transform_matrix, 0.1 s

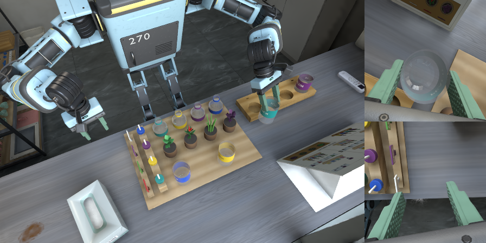R 448 -331 234, 1 1 -100, 19 -98 -1, 56. L 586 303 183, 49 12 -86, 24 -97 1, 58. Base. Camera 960 -186 841, -56 18 -81, 40 91 -7
right matrix: 0.983 0.186 0.007 0.448 0.186 -0.982 0.012 -0.331 0.009 -0.011 -1.000 0.234; gripper: 0.056
left matrix: 0.835 0.244 0.493 0.586 0.215 -0.970 0.116 0.303 0.507 0.009 -0.862 0.183; gripper: 0.058
base: 0.000 0.000 0.000

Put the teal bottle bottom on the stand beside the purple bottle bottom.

right matrix: 0.983 0.186 0.007 0.448 0.186 -0.982 0.011 -0.331 0.009 -0.010 -1.000 0.234
left matrix: 0.836 0.246 0.491 0.562 0.216 -0.969 0.117 0.350 0.505 0.008 -0.863 0.183; gripper: 0.055
